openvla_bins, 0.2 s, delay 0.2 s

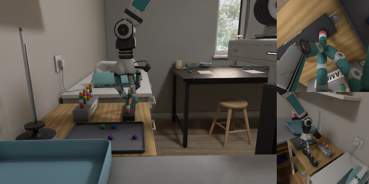R -43 15 836, 2 97 24, -100 2 1, 0, tips 0 -5 145, 110 -36 132, 7 6 146, -7 6 147, -110 -36 132. Base. Camera 313, -2 -97 -24

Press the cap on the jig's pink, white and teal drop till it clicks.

128 128 128 128 128 128 30 128 123 129 128 127 127 130 131 128 127 131 128 128 128 127 128 128 128
